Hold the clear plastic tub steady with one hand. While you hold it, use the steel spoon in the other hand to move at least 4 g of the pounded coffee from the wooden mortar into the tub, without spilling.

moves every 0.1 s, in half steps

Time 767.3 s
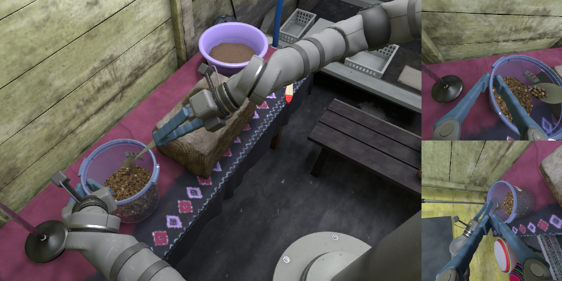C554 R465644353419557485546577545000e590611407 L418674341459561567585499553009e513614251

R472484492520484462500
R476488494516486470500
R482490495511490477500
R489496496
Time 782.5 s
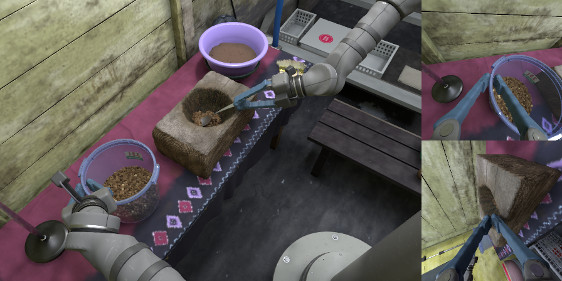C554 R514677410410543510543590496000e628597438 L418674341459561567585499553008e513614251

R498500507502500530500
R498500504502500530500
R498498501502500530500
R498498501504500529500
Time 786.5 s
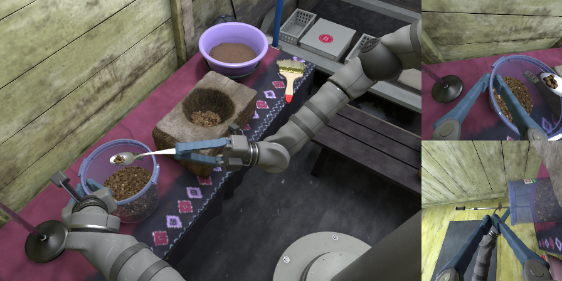C554 R474658355403477490477597498000e595623394 L418674341459561567585499553009e513614251

R500498500503500497500
R500494500506500492500
R498486501511500485500
R498480501516500478500e507470563
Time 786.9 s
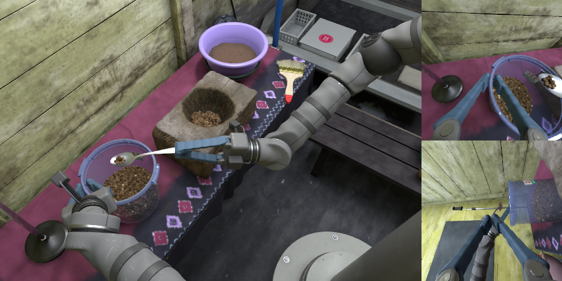C554 R474657355402483490482598502000e596622397 L418674341459561567585499553009e513614251

R499474498520498472500
R497470497524496466500
R495468494525496462500
R491468492525494462500
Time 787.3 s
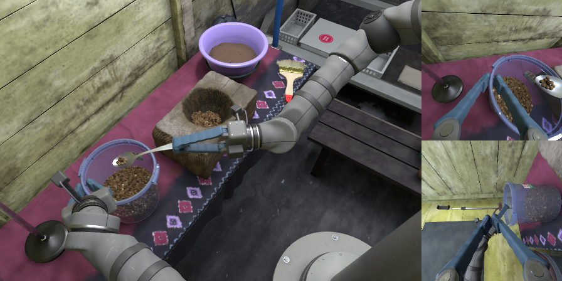C554 R473653355401500488499599513000e597615409 L418674341459561567585499553008e513614251

R489468491525492462500
R488472492525492459500
R485474492525492459500e431384537
R482476492526492456500
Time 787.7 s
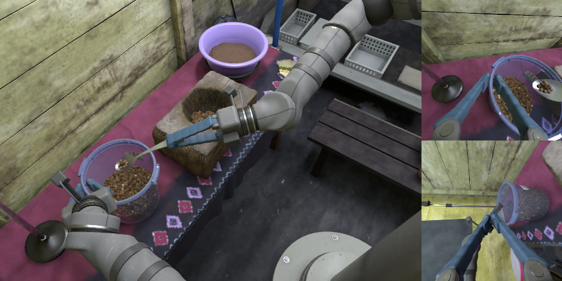C554 R471648354404524486520594527000e590601417 L418674341459561567585499553008e513614251

R478478493526490456500
R476480494526490454500
R475482495524490455500
R473482494523490456500
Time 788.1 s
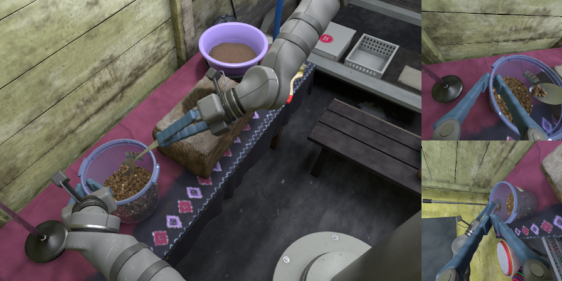C554 R467644352415551486541581543000e576577417 L418674341458561567585499553008e513614251

R472484495523488459500
R472484495520488462500
R475486498518490469500
R480488499511492477500e462410432
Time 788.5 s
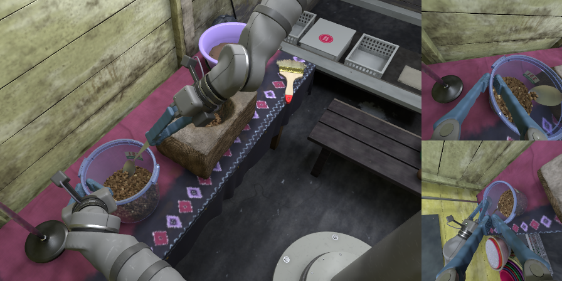C554 R462642352428568487553566554000e564553406 L418674341458561567585499553008e513614251

R489492499e479450457
R494496500502498493500e490478479
R499500498e496494493
Re499500498
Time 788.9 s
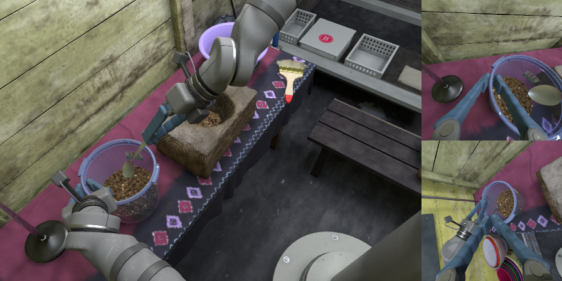C554 R461641352431572487555562556000e561547401 L418674341458561567585499553008e513614251

hold
hold
hold
R507492505500502500500
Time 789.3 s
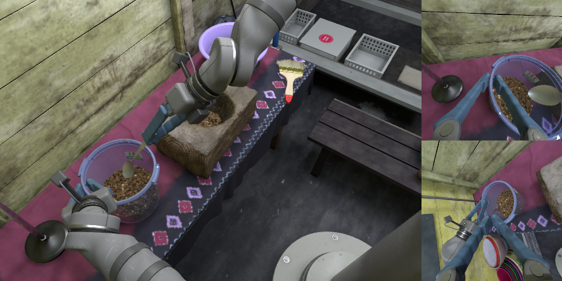C554 R461641352431572487555562556000e561547401 L418674341459561567585499553008e513614251

R515482511498506501500
R531464520497514503500
R545452530494520502500
R561446545491526502500
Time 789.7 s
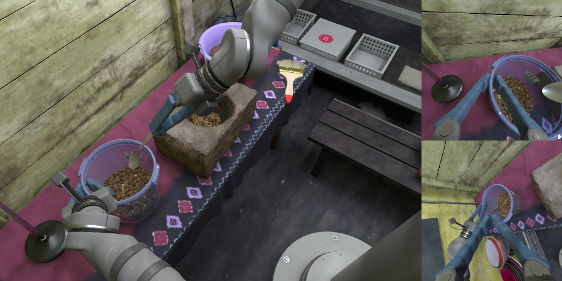C554 R466635355430571492558564550000e565545406 L418674341459561567585499553008e513614251

R573452559490530501500
R582466575487534501500
R588480585486536499500
R592496593484538500500
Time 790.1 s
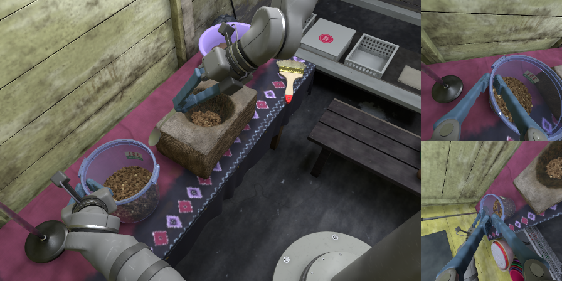C554 R480629367428570500566567533000e574542419 L418674341459561567585499553008e513614251

R594506593484538500500e573514577
R593518591484540500500
R593526591484540500500
R593532591484540500500
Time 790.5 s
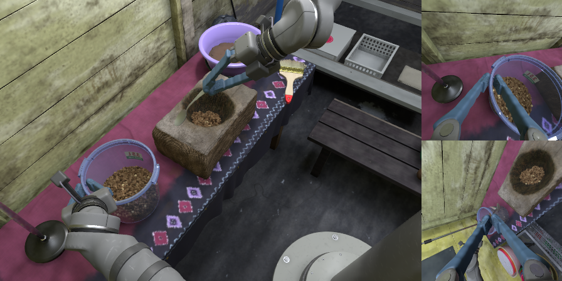C554 R494631381429570508570570514000e587545431 L418674341459561567585499553008e513614251

R592538590486540502500
R589546587486538502500e576544550
R584556581487536501500
R575570573489530502500
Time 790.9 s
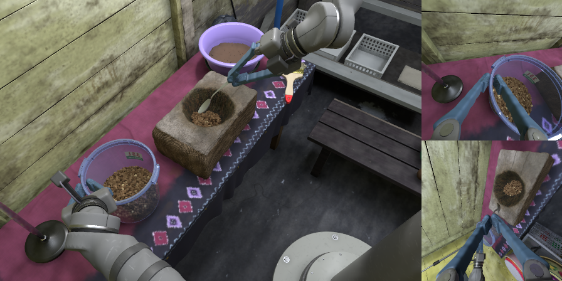C554 R511640397432570519570571490000e600553440 L418674341459561567585499553008e513614251

R564584564490526501500
R548598546493518498500
R532602530495512497500e513560499
R516600515498506494500
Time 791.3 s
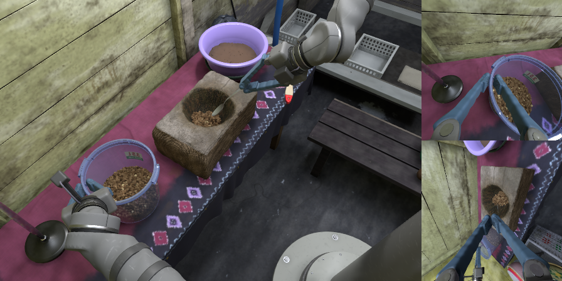C554 R518655404434572523569570480000e608564443 L418674341459561567585499553008e513614251

R507592508498502494500
R500574503498500494500
R497558503
R497544500501500504500
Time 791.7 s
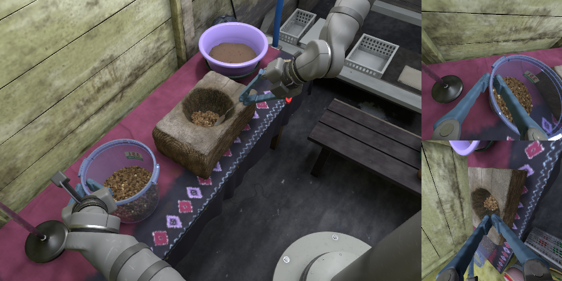C554 R518668405436574522571567479000e606571441 L418674341459561567585499553008e513614251

R497536500504500510500
R499532498506500519500
R497528500507500526500e519558491
R494524502508500527500
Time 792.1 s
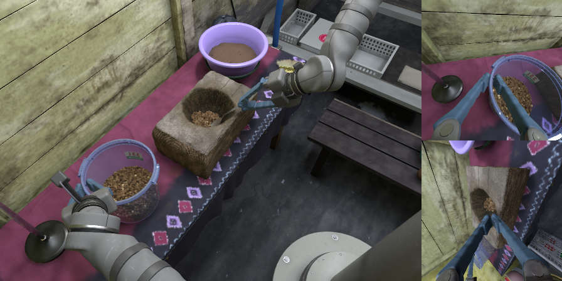C554 R518673405429566525564575481000e607579440 L418674341459561567585499553008e513614251

R490520504508500527500
R487516503505500524500
R486512505507500523500
R486508505507500523500
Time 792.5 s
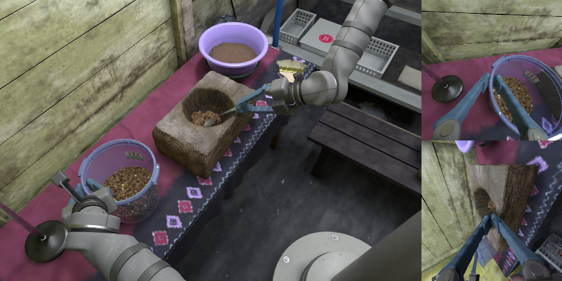C554 R516676406421555527552584484000e609587438 L418674341459561567585499553008e513614251

R487504503507500523500
R491502502505500524500
R494502502507500526500
R494502502508500527500
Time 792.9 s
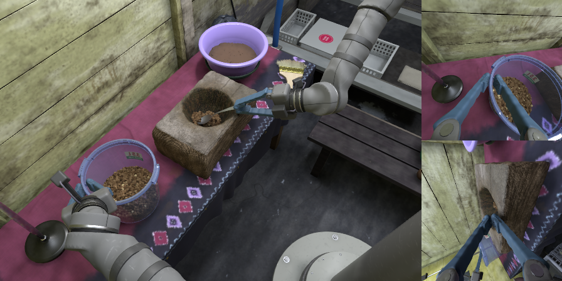C554 R514677406414542529540591488000e612594435 L418674341459561567585499553008e513614251

R496500501508500527500
R496498501508500527500
R498498501508500527500e507538478
R500498500508500527500e504536478
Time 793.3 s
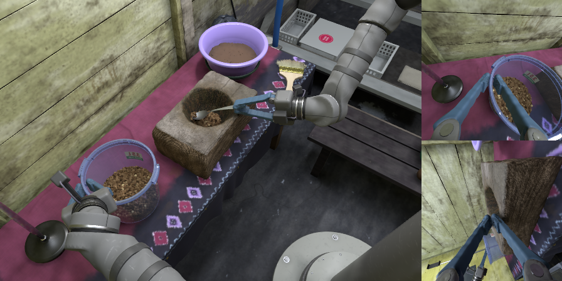C554 R513676407409527531526596492000e614601432 L418674341459561567585499553008e513614251

R500498500508500527500
R499496498507500526500
R497494500505500524500
R498492501506500522500
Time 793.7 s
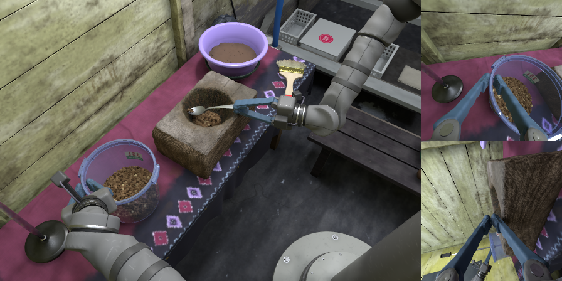C554 R513676407406512532511599496000e614607428 L418674341459561567585499553008e513614251

R500488500506500522500
R509480498507500523500
R517472495508500525500
R529462493508500527500
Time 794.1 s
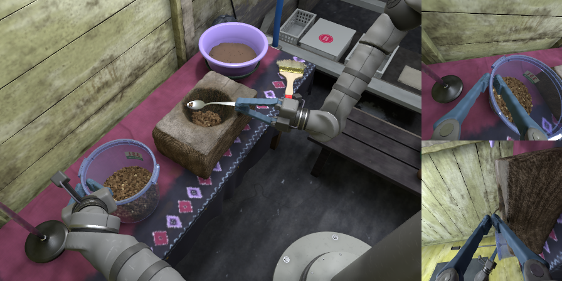C554 R514673406405500532500600499000e616611425 L418674341459561567585499553008e513614251

R533456489508500527500
R527454482508498527500
R515456471505496524500e504514489
R494462457504492520500e486510483
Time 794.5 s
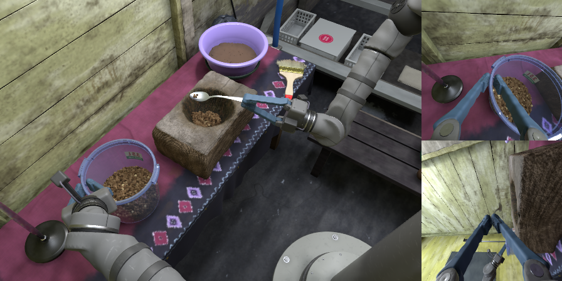C554 R518665403406484530484599504000e619614424 L418674341459561567585499553008e513614251

R477470443503490513500e472508480
R458476433502488509500e460506476
R447482427502486506500e452504473
R441484424501484504500e448502471
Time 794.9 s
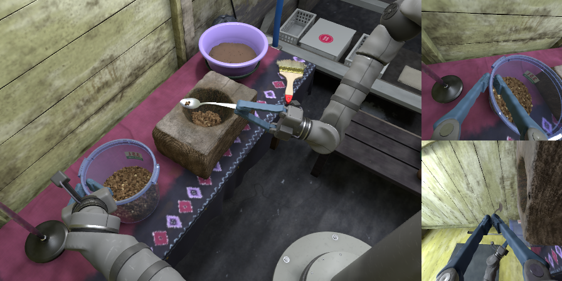C554 R513661393406478525479598504000e614615420 L418674341459561567585499553008e513614251

R439486421500484503500e447500470
R439486421501484502500e445498468
R436488421500482500500e444496467
R434488425501482502500e444494464
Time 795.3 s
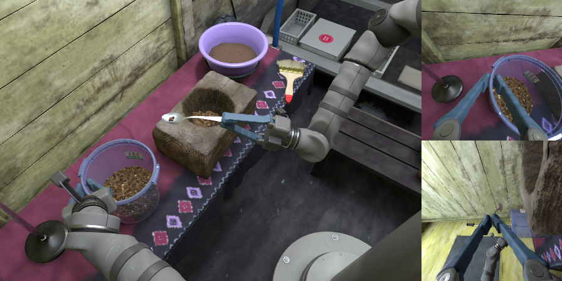C554 R501659379404477514477597502000e605615414 L418674341459561567585499553008e513614251

R433492426500482500500e443494459
R430494429500482500500e442494455
R427498431500482500500e442492452
R424500434500482500500e442492449
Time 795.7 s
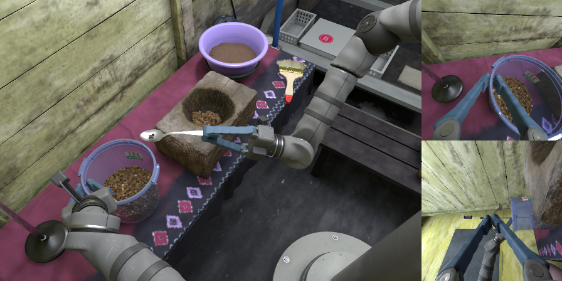C554 R489658367403476504476597500000e595615407 L418674341459561567585499553008e513614251

R425502436499482498500e444492445
R430500442499484498500
R441502451500486497500
R454502463502488499500
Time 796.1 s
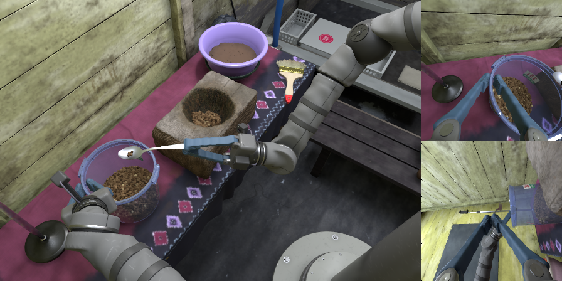C554 R478658358403476495476597497000e586614398 L418674341459561567585499553008e513614251

R469502474
R482500486
R492500494
hold
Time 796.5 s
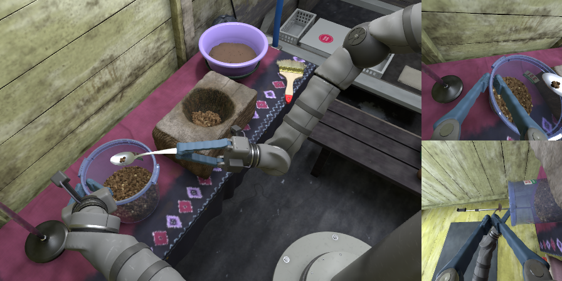C554 R474658355403476493476597497000e584613395 L418674341459561567585499553008e513614251

hold
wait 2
R500496500502500496500
R502492499505500493500
R500486500511500485500
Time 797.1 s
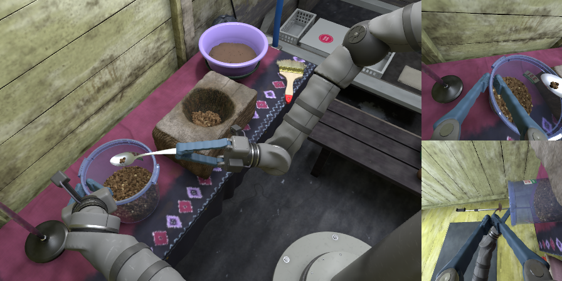C554 R474658355403478493478598498000e584612396 L418674341459561567585499553008e513614251

R500480500517500477500
R499474498522498470500e481424567
R497470497524498466500e474412565
R493468495527496463500
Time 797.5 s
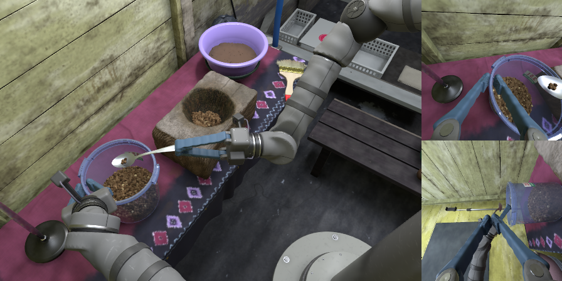C554 R474655355401491492490599507000e581602406 L418674341459561567585499553008e513614251

R490470495527496461500
R488470495527494461500
R486472493525494459500
R483472493525492459500
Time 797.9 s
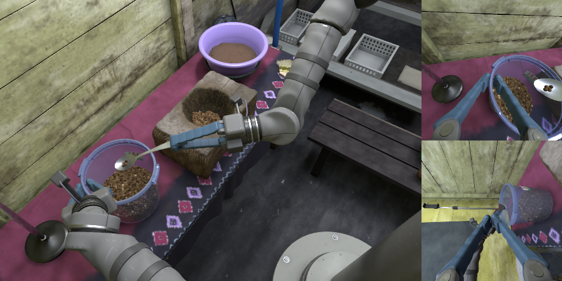C554 R472649355402517490514596524000e576585413 L418674341459561567585499553008e513614251

R481474493527492458500e460384500
R479476494526492456500e458384489
R476478494526492456500e460388479
R474478491524490458500e458388465
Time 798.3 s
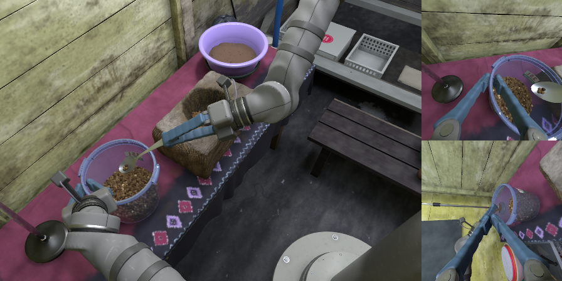C554 R469645354410542490535586538000e569567412 L418674341459561567585499553008e513614251

R472480492524488458500e458386449
R469482492523488459500e459386435
R471482494520488462500e461392422
R473486494515490468500e467410423
